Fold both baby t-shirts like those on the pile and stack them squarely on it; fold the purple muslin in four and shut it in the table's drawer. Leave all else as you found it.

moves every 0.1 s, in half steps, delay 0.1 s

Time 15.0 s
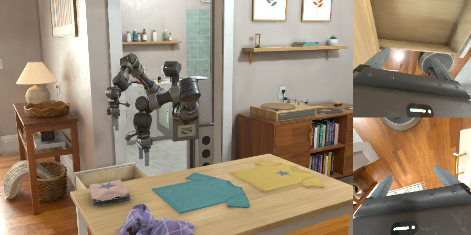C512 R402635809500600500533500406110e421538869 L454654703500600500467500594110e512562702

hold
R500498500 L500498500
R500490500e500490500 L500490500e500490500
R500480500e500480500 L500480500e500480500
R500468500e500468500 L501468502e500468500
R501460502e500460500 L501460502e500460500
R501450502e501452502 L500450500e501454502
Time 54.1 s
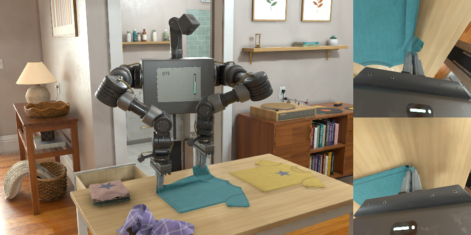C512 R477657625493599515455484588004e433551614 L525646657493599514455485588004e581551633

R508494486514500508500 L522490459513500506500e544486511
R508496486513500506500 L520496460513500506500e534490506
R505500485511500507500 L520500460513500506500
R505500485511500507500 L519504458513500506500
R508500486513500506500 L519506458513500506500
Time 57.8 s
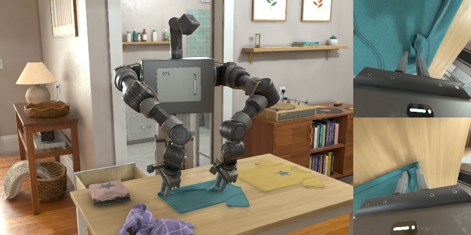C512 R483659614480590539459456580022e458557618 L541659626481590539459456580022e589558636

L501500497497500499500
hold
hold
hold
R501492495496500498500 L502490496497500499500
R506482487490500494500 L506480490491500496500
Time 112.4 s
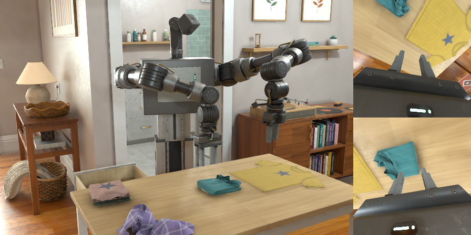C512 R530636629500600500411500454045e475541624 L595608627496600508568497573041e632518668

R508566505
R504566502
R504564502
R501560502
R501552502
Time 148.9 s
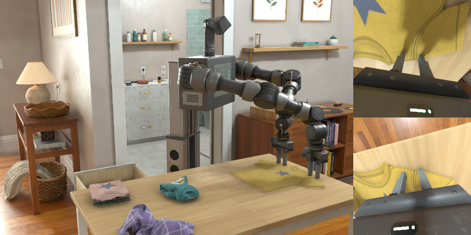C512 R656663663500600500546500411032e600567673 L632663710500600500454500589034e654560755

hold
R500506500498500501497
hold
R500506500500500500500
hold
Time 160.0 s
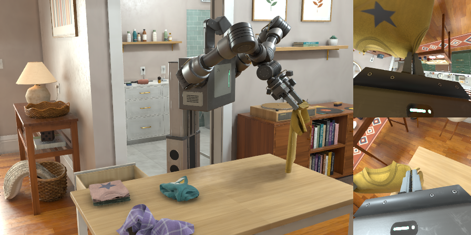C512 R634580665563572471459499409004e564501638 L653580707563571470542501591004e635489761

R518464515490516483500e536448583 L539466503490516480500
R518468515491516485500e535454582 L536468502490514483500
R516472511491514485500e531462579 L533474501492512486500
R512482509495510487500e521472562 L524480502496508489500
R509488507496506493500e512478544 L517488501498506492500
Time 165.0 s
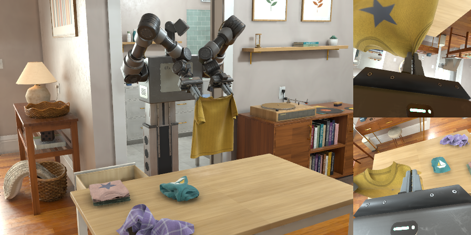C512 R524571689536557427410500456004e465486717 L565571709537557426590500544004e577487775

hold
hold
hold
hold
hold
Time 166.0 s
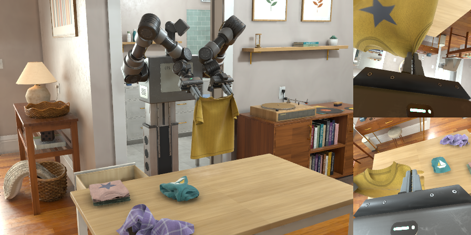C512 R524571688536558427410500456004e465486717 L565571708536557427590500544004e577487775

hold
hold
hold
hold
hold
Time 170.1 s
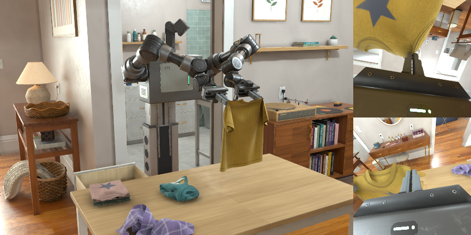C512 R553570644543530415411500455004e469512702 L594570665544530415589500546004e595512767

R536508427488498496500e516556488 L533510427487502494500e499554479
R535510430487500494500e519564489 L531510428488502496500e494558478
R535512433487500494500e523566491 L530512433488502496500e491562477
R531516439489498493500e525566495 L530516438488500496500e489566478
R526518450489498493500e522562498 L525520448489500493500e485562479
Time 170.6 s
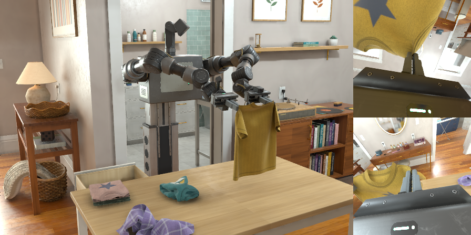C512 R561573626544520412411499455004e473527699 L602573647545520413589500546004e595526762

R521520462489498493500e522558501 L518520459489502493500e486558480
R513524476490500494500e517550501 L508522474490502494500e489552490
R505526492492500495500e507540500 L499526491492502498500e499538494
R497538514e491532493 L492538510e504528500
R489548528e482524492 L486548527
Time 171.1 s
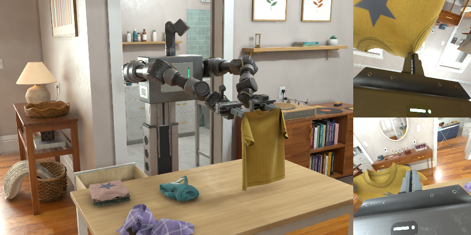C512 R565579619545511411411500455004e477540699 L606579640545511412589500546004e592539758

R482556536501498502500 L479556536
R479554538504500502500 L480554540503500501500
R478554541504500502500 L481554542504500502500
R481546542505500501500 L481548542507500503500
R479544543505500501500 L477544544507500503500
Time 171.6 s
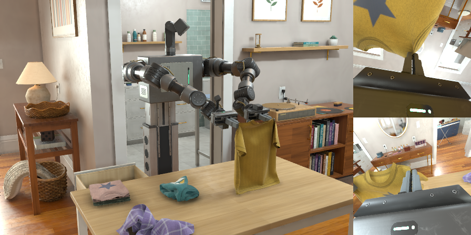C512 R560592628545513412411500454004e473544697 L601592649545513412589500545004e596543760

R478542546507500503500 L477542544507500503500
R477544547505500504500 L477542547
R477542547505500504500 L477542547504500502500
R477542547505500501500 L477542547507500503500
R478542546505500501500 L478542546507500503500
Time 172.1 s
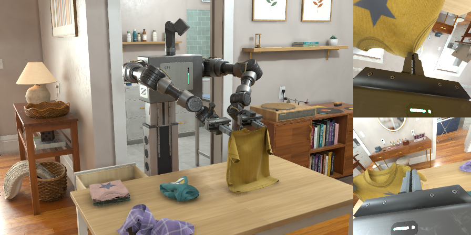C512 R555603639545519413411500454004e468546695 L596603660545518412589500545004e600545762

R477542544504500502500 L476542545
R477544544504500502500 L477542544503500501500
R477544544504500502500 L477544544504500502500
R477544544 L480544545
R478542546503500501500 L478544546504500502500
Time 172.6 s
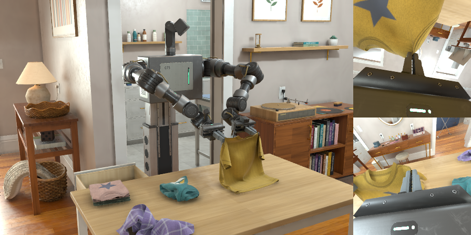C512 R549613650545522413411500454004e466550694 L590613671544522413589500545004e602549764

R478544546504500502500 L477544544
R479542543 L477542544503500501500
R477544544503502501500 L477542544503500501500
R477544544503500501500 L479542543
R479544543 L479544543
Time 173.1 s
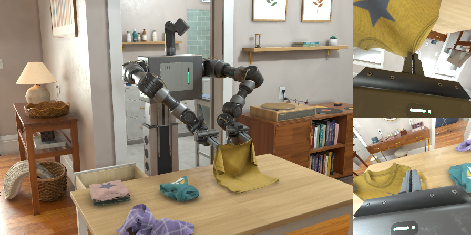C512 R544624661544525414411500454004e466555694 L584624682544525414589500545004e602554764

R479542543 L477544544
R478544546 L477544544
R477542544 L477542544
R479542543 L479542543501498502500
R479542543 L477542544
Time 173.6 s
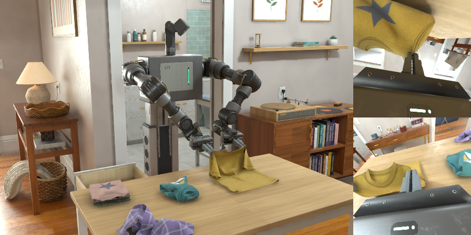C512 R538635672545526414411500454004e469560696 L579635693544525414589500545004e599560762

R478542546 L477542544
R477540547 L477540547499500498500
R477538544497502499500 L478538546
R478536541 L478534541
R481530535e507536512 L482530536499500498500e487536501
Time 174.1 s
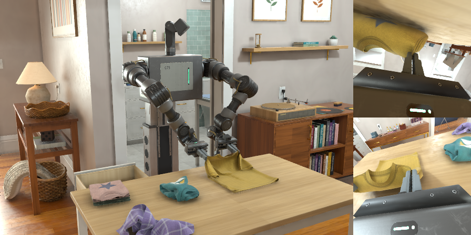C512 R532646684544525414411500454004e475569700 L573646705544525414589500546004e593569761

R488522526e502528508 L488522526
R491514517499500498500e501520506 L491514517
R496506509
hold
hold
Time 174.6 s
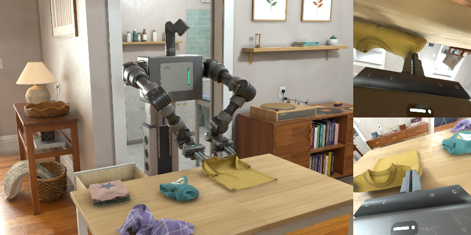C512 R530649688545524414411500454004e475573702 L571649708544524414589500545004e591573761

hold
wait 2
L498500501498500501500
hold
B493500500
B479500500
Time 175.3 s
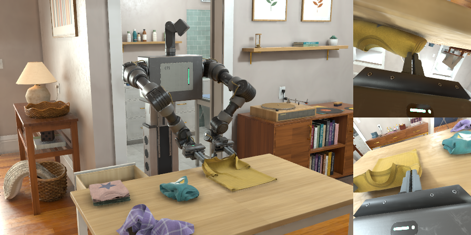C512 R530649688544524414411500454004e475573702 L571649708544524413589500545004e591573761

B465500500
B460500500
B465500501
B479500501
hold
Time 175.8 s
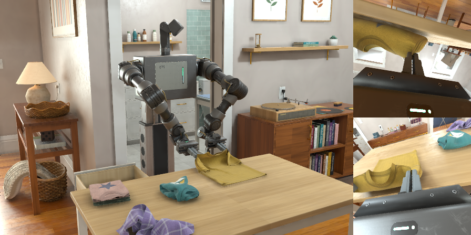C512 R522648704545523413411500454004e468573716 L562648725544523413589500546004e584573775

hold
hold
L499496505500500500495
hold
L499498503
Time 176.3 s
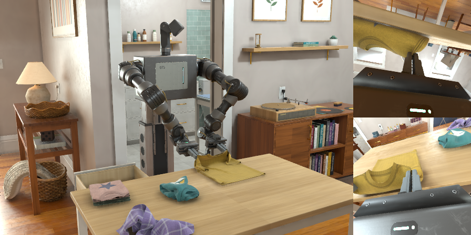C512 R522649703544524414411500454004e467573717 L563649724544524414589500546004e583573777

hold
hold
hold
hold
R498498501
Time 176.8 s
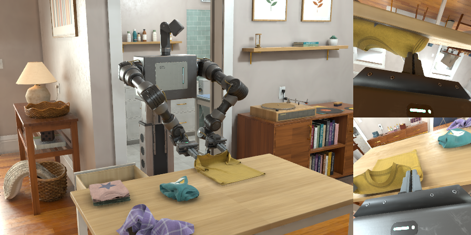C512 R522649703544524414411500454004e467573717 L563649724544524414589500546003e584573777

hold
hold
hold
hold
hold
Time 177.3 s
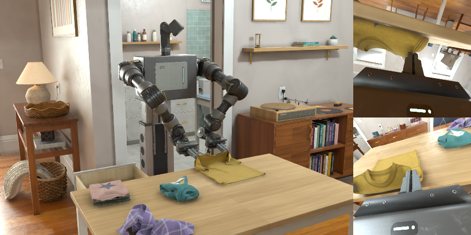C512 R522649703544524414411500454004e467573717 L563649724544524414589500546003e584573777

Le502506503
hold
Le505520509
hold
Le502526511
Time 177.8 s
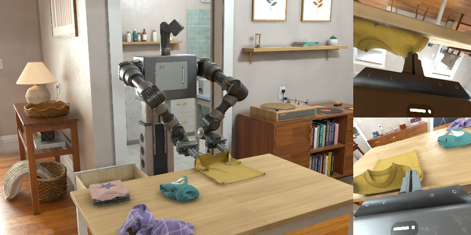C512 R522649703544524414411500454004e467573717 L563649724544524413589500545003e584575778

Le499528510
Le497532511
Le497530511
Le494530510
Le493532511
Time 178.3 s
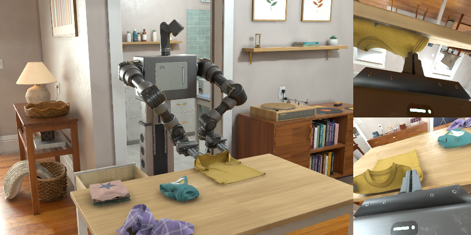C512 R522649703544524414411500454004e467573717 L563649724544524414589500545003e584581780

hold
Re491510501
hold
Re489520502
Re491524505
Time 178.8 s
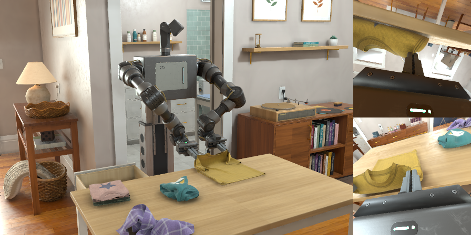C512 R522649703545524414411500454004e466574717 L563649724544524414589500546003e583585781

Re491528505
Re492526507
Re493528509
Re494530510
Re496532512
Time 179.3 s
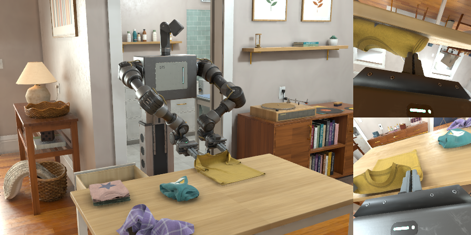C512 R522649703545524414411500454004e465580719 L563649724544524414589500546003e583585781

R500502500e498532513
R500504500496500498500 L500504500497500499500
R500512500493500497500 L502512499493500497500
R501520497488502496500 L502522499490500494500
R501528497487502494500 L501526497486500492500
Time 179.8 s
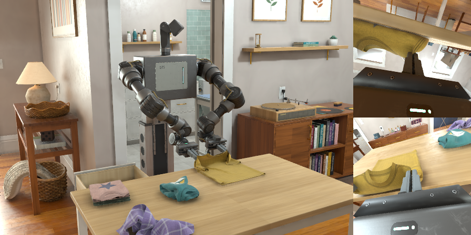C512 R522650703545521413411500454004e465586721 L563650724545521413589500546003e581585781

R502530499486500492500 L501530497484500493500
R502528499484500493500 L501528497486500492500
R502522499487500494500 L501522497489500493500
R500516500491500496500 L500516500492500495500
hold
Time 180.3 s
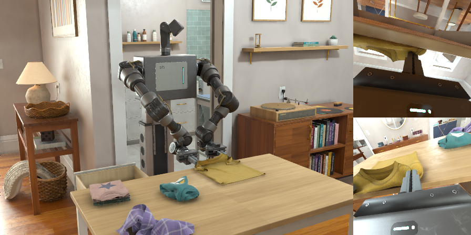C512 R523657702545508411411500454004e472592729 L563657723545508411589500546003e572591780

hold
R499500498
hold
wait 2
R497500499503500501500 L503500501
R495502499 L504502502
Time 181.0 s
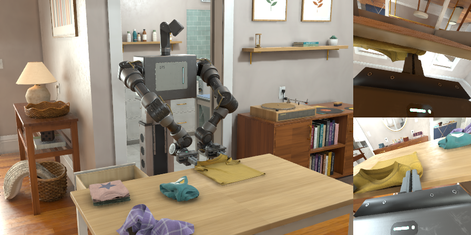C512 R522657702546507411411500454004e472592730 L563657723545507411589500546003e571592780

R492502498503500501500 L507502503
R492504498503500501500 L505502504501500502500
hold
hold
hold
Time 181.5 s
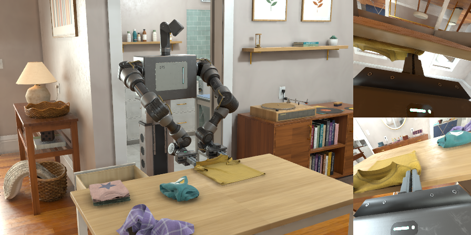C512 R521658702546509412411500454004e472592729 L564658724545508411589501545003e571592780

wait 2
R497500499 L504500502502500499510
R495500499500500500514 L507502503502498499515
R492500498501502502500 L508502505
R491500496501502502523 L509500507503500501517
R489498497 L510500508
R489498497501500502505 L511500507503500501505
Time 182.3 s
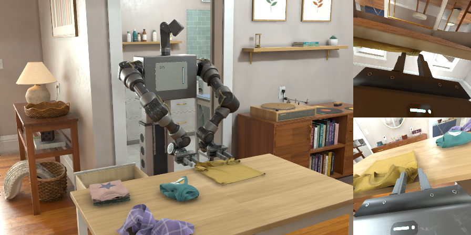C512 R520658701545510411411500455031e470592728 L566658725546509412589500546031e573592780

R491500496 L509500507
R493500497 L507498503
L504500502
hold
hold
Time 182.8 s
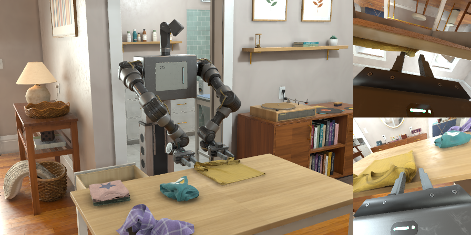C512 R518658701545510411411499455036e469591727 L567658726546510412589499546036e575591781

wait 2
R497500507503500501500 L496500505504500502500
R494500513508500502500 L493500511508500505500
R487498522516500507500 L488496523514500508500
R484492528521500511500 L485492530521500511500e546500522
R482484529526500512500 L486482532527500514500e560492527
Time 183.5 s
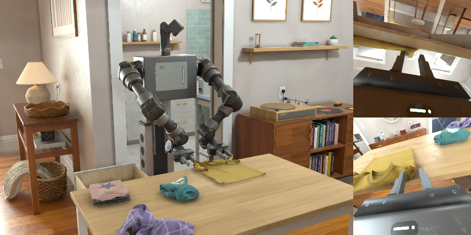C512 R516658704544518412411500455036e466591725 L566658729545518413589500546036e578591782

R484474524530500515500 L489472525530500515500e569480529
R487456510533500516500 L495456515531500517500e579470535
R493442500532498514500e413474459 L501444506531502517500e584482550
R496442493525498511500e413488471 L506440499524502513500e575500560
R499450494518498508500e415514490 L508448498517502509500e558522566
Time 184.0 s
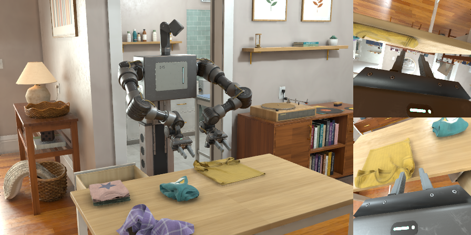C512 R513648707541545420411500455036e449587716 L564648734541545421589500546036e595587791

R497456495516500507500e413544510 L506454499514500508500e540546574
R500454496513498506500e414576535 L503454498512502509500e518578589
R502454496513498506500e426604563 L502454496511502507500e489604595
R501456495512498504500e448624589 L504456495510502506500e456620594
R499458491510500506500e480628614 L509458495510500506500e421624582
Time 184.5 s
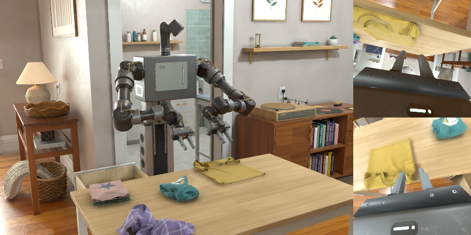C512 R513637705538558428411501454036e428602721 L566637732537558427589500545036e603603812

R498458489510500506500e517620627 L510458494510500506500e388616562
R498460485511500507500e556604637 L515458494510500506500e361598536
R498452473514502508500e601578635 L522452487513498506500e336574498
R499448463517502509500e640544614 L529448478517498509500e330540457
R505446453520502509500 L536446467520498509500
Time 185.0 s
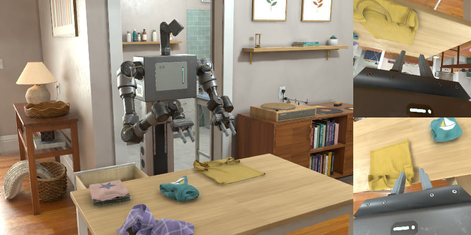C512 R513627700534568435411500454036e435630754 L571627730533568434589500546036e572630824

R510444443521502511500 L542444457522500510500
R517448439521500511500 L542448449521500508500
R518456440518500510500 L535454449520500509500
R516468456513500506500 L525466460513500506500
R511476472508500505500 L515476475508500505500
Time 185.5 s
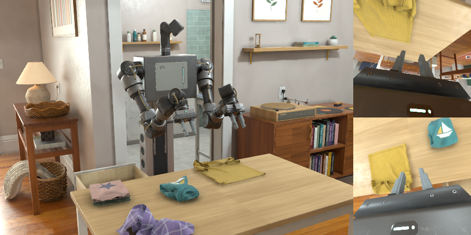C512 R515615686528580447411500454036e466623759 L581615720527581447589500545036e550623802

R507486489504500502500 L507488489
hold
hold
hold
L497500499502500499500
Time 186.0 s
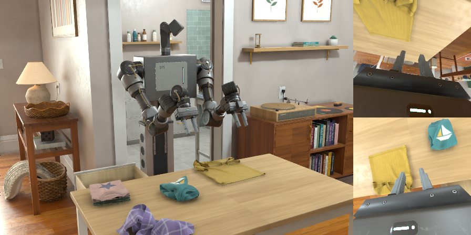C512 R516613684526582449411500454036e470619755 L582613718526582449589501545036e551619797

hold
hold
L500498500
L501492495496498500500
L502482487490498499500
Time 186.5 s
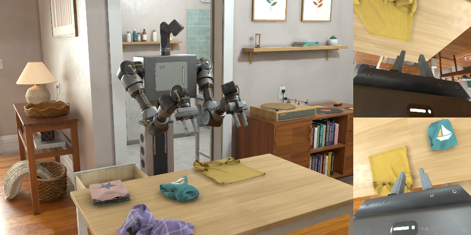C512 R516613684526582449411500454036e470619755 L582613717526582449589500546036e552619797

L503468477485496498500
L502454468477496497500
L498440462470496497500
L492426456463496496500
L485416451459500497500
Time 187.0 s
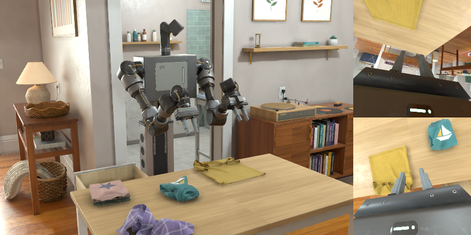C512 R516613684526582449411500454036e470619755 L582603711530571436588506548036e557617796

L475410450454504502500
L460408452452508505500
L443408455451514511500e574468500
L429418463454522513500e583462502
L416434476460532519500e585458505
